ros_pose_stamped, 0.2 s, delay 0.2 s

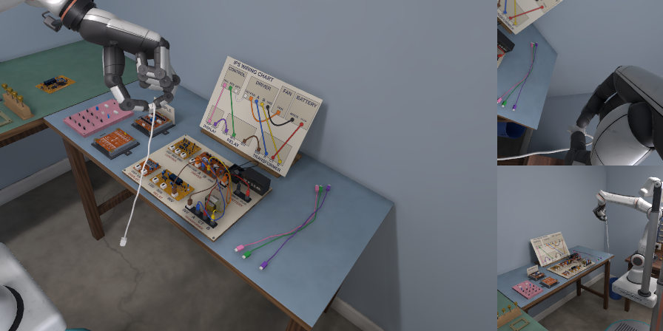R 474 -107 1319, -16 -54 -83, 95 -32 3, 0, tips 26 51 154, 26 80 156, 9 64 89, -14 61 79, -31 60 72. Base. Camera 114 -592 1719, 62 42 -66, 63 -77 11
pose: {position: {x: 0.4744, y: -0.1067, z: 1.3192}, orientation: {x: 0.779, y: 0.553, z: -0.231, w: 0.183}}
gripper: {position: 0.0000}
thumb: {thumb_x: 0.0257, thumb_y: 0.0507, thumb_z: 0.1544}
index: {index_x: 0.0259, index_y: 0.0798, index_z: 0.1565}
middle: {middle_x: 0.0092, middle_y: 0.0643, middle_z: 0.0888}
ring: {ring_x: -0.0142, ring_y: 0.0610, ring_z: 0.0793}
little: {little_x: -0.0313, little_y: 0.0598, little_z: 0.0722}
base: {forward: 0.0000, left: 0.0000, turn_left: 0.000}

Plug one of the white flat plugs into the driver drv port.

pose: {position: {x: 0.4772, y: -0.1086, z: 1.3180}, orientation: {x: 0.779, y: 0.553, z: -0.232, w: 0.180}}
thumb: {thumb_x: 0.0255, thumb_y: 0.0568, thumb_z: 0.1515}
index: {index_x: 0.0269, index_y: 0.0738, index_z: 0.1535}
middle: {middle_x: 0.0092, middle_y: 0.0643, middle_z: 0.0887}
ring: {ring_x: -0.0144, ring_y: 0.0613, ring_z: 0.0788}
little: {little_x: -0.0307, little_y: 0.0597, little_z: 0.0723}
base: {forward: 0.0008, left: -0.0007, turn_left: 0.000}
